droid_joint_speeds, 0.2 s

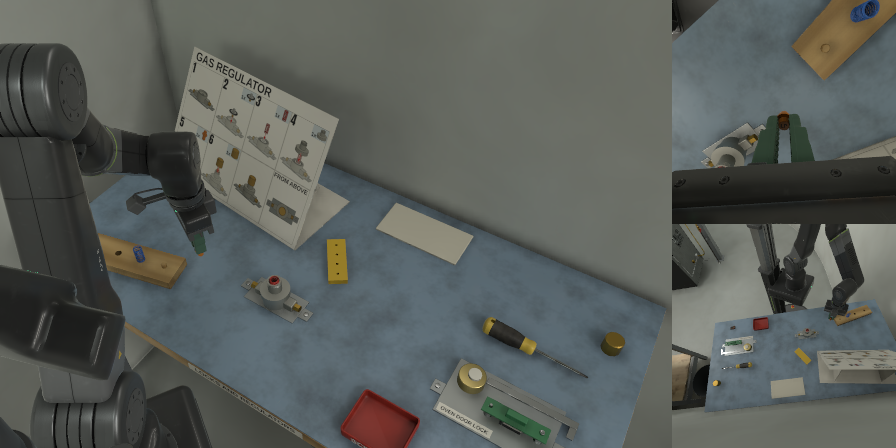R joints 25 31 103 0 46 61, 400 -228 119, 0 0 -100, 100 7 0, 11. Torso joints 492. Base. Camera -413 -143 1010, 62 -29 -73, -42 -91 0

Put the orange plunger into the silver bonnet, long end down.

[0.57, -0.03, 0.04, 0.05, -0.01, -1.38, 1.00, 0.000, 0.000, 0.000, 0.00]
